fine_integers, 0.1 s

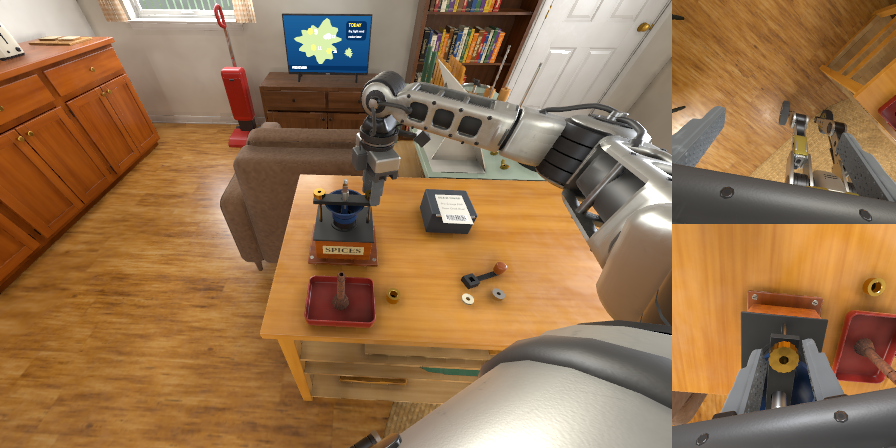R 480 -308 183, 0 0 -100, -98 19 0, 37. L 417 288 426, 0 0 -100, 0 -100 0, 110. Base. Head -27 46. Camera 112 -36 547, 62 -31 -72, -45 -89 0
47991,-30826,18297,-20034,24189,-17,3679,41679,28795,42638,31395,-8,-15,11000,0,0,0,-4647,7969

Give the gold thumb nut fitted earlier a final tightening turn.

47989,-30812,18314,-20063,24154,-14,4236,41675,28794,42638,31395,-9,-14,11000,-18,1,1,-4645,7968
